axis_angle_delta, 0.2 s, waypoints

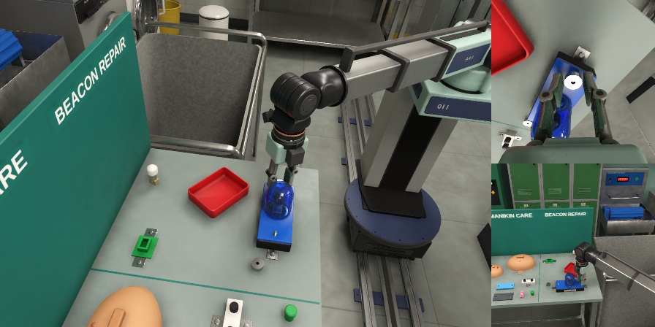R 626 -568 54, 0 0 -100, -52 85 0, 30. Camera 1228 -602 651, -73 -6 -68, -13 99 6

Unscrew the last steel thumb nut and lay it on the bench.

position: 0.0 0.0 0.0; rotation: 0.00 0.00 -1.00 37.0
